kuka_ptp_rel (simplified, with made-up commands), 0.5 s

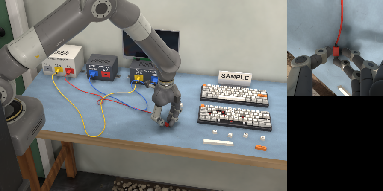R joints 58 51 11 94 -25 42 -21, 438 -450 847, 1 -1 -100, 87 -50 1, 23, tips 0 -19 175, 30 121 160, 0 27 178, -30 6 175. Torso joints 815. Camera -733 -653 1822, 79 20 -58, 24 -97 0

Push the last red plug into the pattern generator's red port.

PTP_REL {A1 -0.17, A2 0.74, A3 -0.13, A4 -0.32, A5 -0.01, A6 -0.50, A7 0.13}
GRIP(22.0)
SET_thumb({thumb_x 0.0, thumb_y 1.7, thumb_z 1.0})
SET_ring({ring_x 0.0, ring_y 6.3, ring_z 3.3})
